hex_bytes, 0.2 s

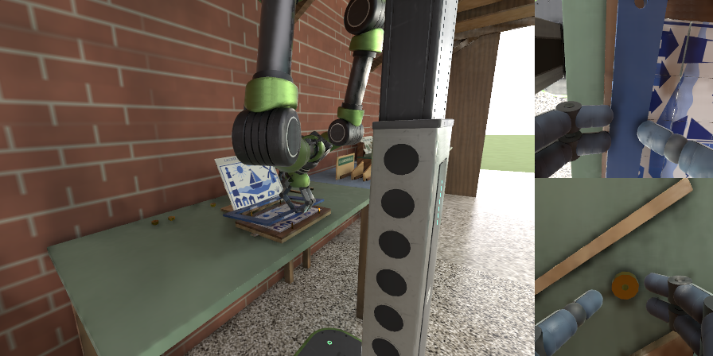R 80 318 1273, 1 100 0, 36 -1 -93, 36, tips 0 -27 145, 12 26 147, -12 26 147. L 91 286 791, -2 100 1, -74 -2 68, 18, tips 0 19 129, 12 -17 130, -12 -17 130. Base. Camera 358, -1 21 98, 100 3 0

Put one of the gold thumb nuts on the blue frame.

8057FE802800800800B6F8008008008008008008008008006B17D180E800800800F9C800800800800800800800800800800800800
